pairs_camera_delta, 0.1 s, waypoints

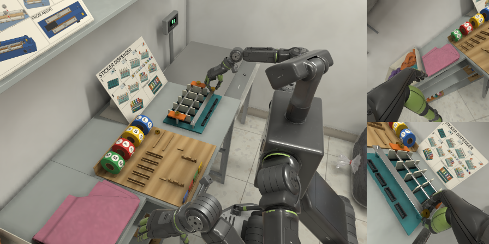R 165 -188 1594, 0 73 68, -100 -1 1, 17, tips 15 31 124, 24 64 126, 6 64 126, -10 41 57, -21 40 52. L -49 309 802, 1 73 68, 95 21 -23, 96, tips 15 12 123, 21 -106 124, 4 -106 125, -13 -107 122, -28 -104 102. Base. Camera 1792, 0 -73 -68

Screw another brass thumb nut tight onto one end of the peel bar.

R: position x=+1 y=+0 z=-2 rotation rx=-0.2 ry=+19.2 rz=+17.4 grip=-15 thumb thumb_x=+2 thumb_y=+8 thumb_z=-3 index index_x=-1 index_y=-6 index_z=-2 middle middle_x=+0 middle_y=-6 middle_z=-2 ring ring_x=+0 ring_y=+0 ring_z=+0 little little_x=+0 little_y=+1 little_z=-1 | L: position x=+0 y=+0 z=+0 rotation rx=+0.0 ry=-0.4 rz=+0.3 | base forward=+0 left=-1 turn_left=+0.0
